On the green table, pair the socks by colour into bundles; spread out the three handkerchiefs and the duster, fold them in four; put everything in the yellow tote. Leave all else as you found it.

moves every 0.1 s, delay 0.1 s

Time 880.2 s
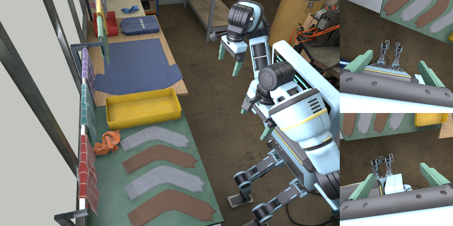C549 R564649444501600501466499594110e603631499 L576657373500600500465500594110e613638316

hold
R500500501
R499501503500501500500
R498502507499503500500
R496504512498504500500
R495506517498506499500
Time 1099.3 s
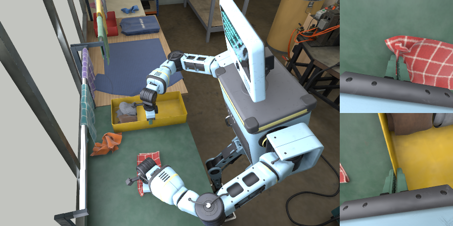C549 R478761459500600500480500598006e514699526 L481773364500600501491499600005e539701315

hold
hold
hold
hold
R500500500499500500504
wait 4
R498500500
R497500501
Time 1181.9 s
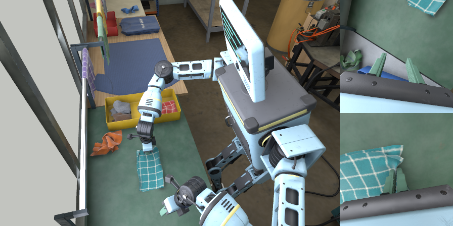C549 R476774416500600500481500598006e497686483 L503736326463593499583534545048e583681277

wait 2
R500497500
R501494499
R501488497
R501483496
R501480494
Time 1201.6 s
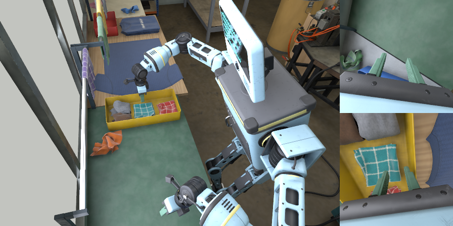C549 R462757504500600500471500596038e525679542 L503736326462593499582534545048e583681277

R500481490500492499500
R500482488500492499500
R501483487500493500500
R501486488500494500500
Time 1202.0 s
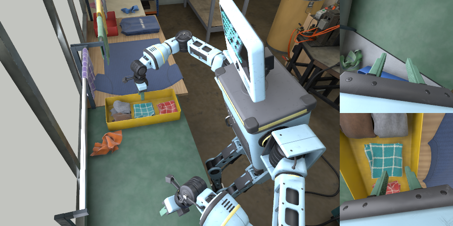C549 R462749500500600500459500591042e524676541 L503736326462593499582534545048e583681277

R500489490500495500500
R500493492500496500503
R501496495
hold
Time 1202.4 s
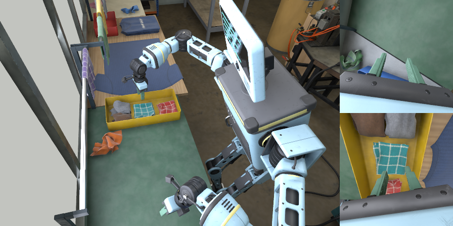C549 R462744495500600500452500588045e523675540 L503736326462593499582534545048e583681277

R500500500
hold
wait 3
R500500498 B500498500
R501500496 B501496499
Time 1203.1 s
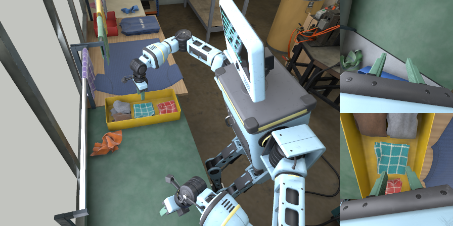C549 R462743495500600500452500588045e523675540 L503736326462593499582534545048e583681277

R501500494 B501495499
R502501493 B501493499
R503500490 B501491499
R503500488 B502490498
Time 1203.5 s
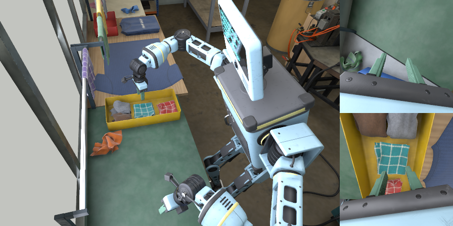C549 R462743495500600500452500588045e522675542 L502736328462593499583534545048e582681279

R503500487 B502489498
R503500486500499499500 B502487498
R504500485e494496494 B502486498
R504500484 B502485498
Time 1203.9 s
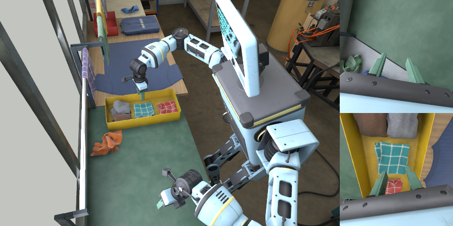C549 R462743494500600500452500588045e519675545 L499736333462593499583534544048e579681283

R504500483 B502485497
R504500482500499500500 B503484497
R504500482 B503484497
R504500482 B503484498
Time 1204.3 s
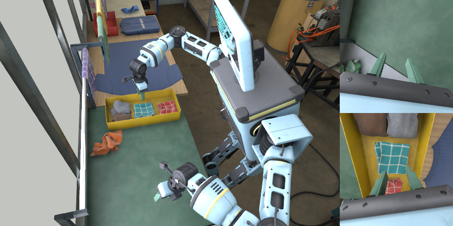C549 R463743495501600500452500588045e515674549 L496736340462593500583534544048e576681290

R505500483 B502484498
R505500483 B502485497
R505500483499499500500 B502485497
R504500484e494497493 B503486498
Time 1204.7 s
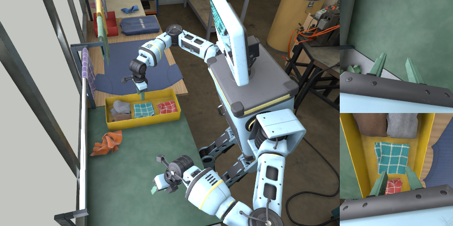C549 R462743495501600500452500588045e510674553 L493736347462593500583534543048e572681297

R503500486 B502487498
R503500487 B502488498
R503499488 B502489498
R503500490500499500500 B502491498
